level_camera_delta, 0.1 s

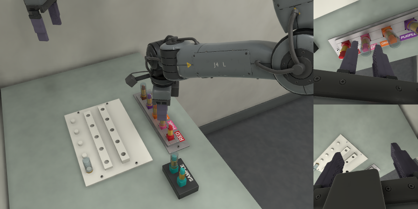R -340 404 781, 0 100 0, 11 0 99, 94. L 10 587 589, 0 100 0, 9 0 100, 30. Base. Camera 668, -1 69 73, 100 1 0

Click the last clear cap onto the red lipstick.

R500500500 L488457492500500500500
